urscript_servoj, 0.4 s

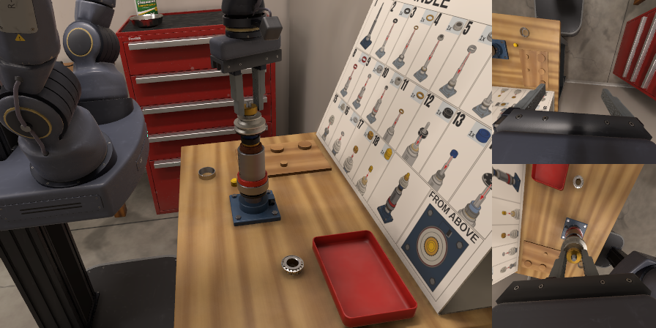R joints 7 14 16 105 -26 67 -93, 414 -226 235, 0 0 -100, -92 -39 0, 29. L joints -14 17 3 83 -20 86 20, 452 184 342, 0 0 -100, 0 100 0, 110. Torso joints 504. Base. Camera 337 -831 481, 9 85 -52, 99 -14 -5
servoj([0.1218, 0.2444, 0.2798, 1.8244, -0.4507, 1.1767, -1.6188]) # right
rq_move(188) # right
servoj([-0.2477, 0.2992, 0.0527, 1.4504, -0.3499, 1.5038, 0.3421]) # left
rq_move(0) # left
set_torso([0.504])
set_base([0.000, 0.000, 0.0000])

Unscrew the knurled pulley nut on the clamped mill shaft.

servoj([0.2077, 0.2502, 0.3854, 1.8265, -0.4773, 1.1883, -2.4381]) # right
rq_move(255) # right
servoj([-0.2476, 0.2983, 0.0527, 1.4515, -0.3500, 1.5034, 0.3422]) # left
set_base([0.000, 0.000, 0.0003])
